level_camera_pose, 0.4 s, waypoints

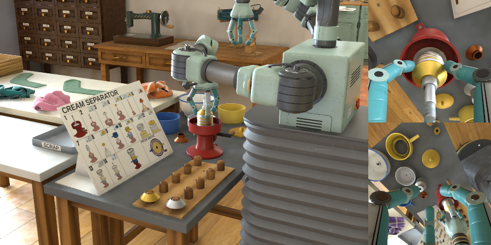R 225 294 1904, 0 100 0, -1 0 -100, 39, tips 0 -28 146, 24 14 146, -24 14 146. L 75 521 1688, 0 100 0, -93 0 36, 55, tips 0 35 146, 31 -18 147, -31 -17 147. Base. Camera 675, 0 32 95, 100 0 0
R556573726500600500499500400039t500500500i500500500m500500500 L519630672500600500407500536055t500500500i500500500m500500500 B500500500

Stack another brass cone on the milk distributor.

R556573726500600500499500400040i501500500 L519631672500600500407500536040t500498500i497501499m503502499
